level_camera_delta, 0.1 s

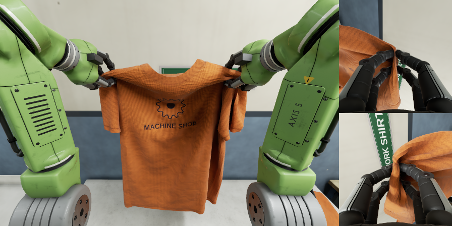R 181 100 451, -12 44 89, -8 89 -45, 0, tips 18 -4 147, 18 11 147, -18 5 146, -18 -5 147. L -180 99 452, 12 43 89, -8 -89 45, 0, tips 19 5 148, 18 -10 148, -18 -5 148, -18 5 146. Base. Head 0 26. Camera 862, 0 44 90, 100 0 0

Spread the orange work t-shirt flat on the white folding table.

R500499498500500500500t500533477i500453466m500457465r500545463 L500500498500500500500t500464474i500549461m500546461r500456465 E500500
